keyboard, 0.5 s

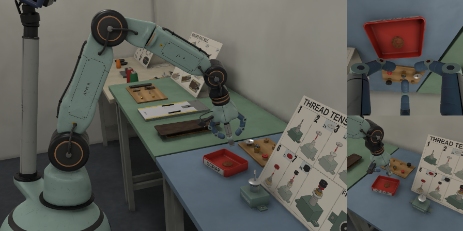R 169 575 1233, 23 96 13, 3 -14 99, 43, tips 0 -30 132, 26 15 133, -26 15 133. Base. Camera 661, -2 36 93, 100 5 0

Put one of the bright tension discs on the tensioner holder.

> d60 f9 w78 k5 e12 j12
